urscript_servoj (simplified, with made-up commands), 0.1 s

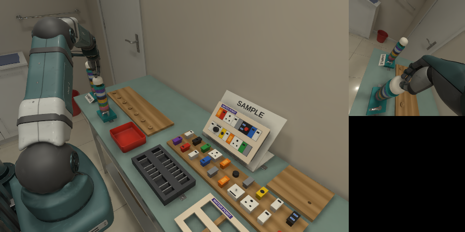R joints -60 48 65 30 5, 415 641 261, -4 3 -100, 56 83 1, 8, tips 16 36 123, 23 59 125, 7 60 124. Torso joints 691. Base. Camera 71 -412 718, 52 63 -58, 76 -65 -1
servoj([-1.0403, 0.8447, 1.1304, 0.5159, 0.0862])
rq_move(234)
set_thumb([0.016, 0.036, 0.123])
set_index([0.023, 0.059, 0.125])
set_middle([0.007, 0.060, 0.124])
set_torso([0.691])
set_base([0.000, 0.000, 0.0000])

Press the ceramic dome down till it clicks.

servoj([-1.0406, 0.8258, 1.1326, 0.5344, 0.0863])
rq_move(163)
set_thumb([0.015, 0.022, 0.125])
set_index([0.024, 0.071, 0.126])
set_middle([0.007, 0.071, 0.126])
